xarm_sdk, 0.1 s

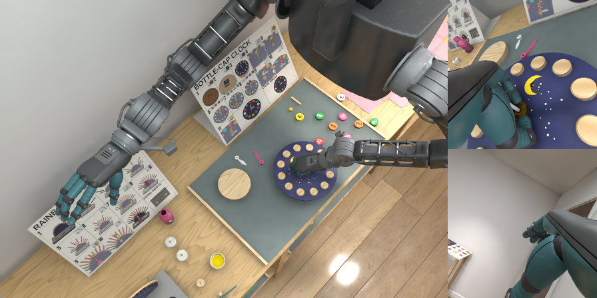R 747 -83 649, 72 16 -67, 67 6 74, 96, tips 15 -12 123, 21 106 124, 4 106 125, -13 107 122. L 168 62 40, 1 2 -100, -68 74 1, 11, tips 18 -28 106, 18 -64 108, 6 -44 71, -10 -41 62. Base. Camera 677 314 1439, -24 -34 -91, -71 70 -8
right.set_servo_cartesian([747.0, -82.7, 648.7, 132.4, -3.6, 99.1])
right.set_gripper_position(850)
right.move_thumb(15.0, -12.1, 123.0)
right.move_index(21.1, 105.7, 124.2)
right.move_middle(4.0, 106.4, 125.3)
right.move_ring(-12.5, 106.7, 121.6)
left.set_servo_cartesian([168.2, 61.8, 39.6, 179.7, 1.0, -137.5])
left.set_gripper_position(95)
left.move_thumb(18.4, -28.3, 106.3)
left.move_index(17.6, -64.4, 107.6)
left.move_middle(6.5, -43.7, 70.6)
left.move_ring(-9.8, -40.7, 62.4)
base.move(0.0, 0.0, 0.0)

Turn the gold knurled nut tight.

right.set_servo_cartesian([747.0, -83.4, 648.9, 132.5, -3.7, 99.1])
right.move_thumb(14.9, -12.0, 123.1)
right.move_index(21.1, 105.6, 124.3)
right.move_ring(-12.6, 106.7, 121.6)
left.set_servo_cartesian([168.8, 59.6, 39.5, 179.6, 0.4, -161.2])
left.set_gripper_position(0)
left.move_thumb(18.9, -42.0, 100.2)
left.move_index(20.6, -50.3, 101.5)
left.move_middle(6.5, -43.7, 68.3)
left.move_ring(-9.8, -40.7, 59.7)
base.move(0.0, 0.1, 0.0)
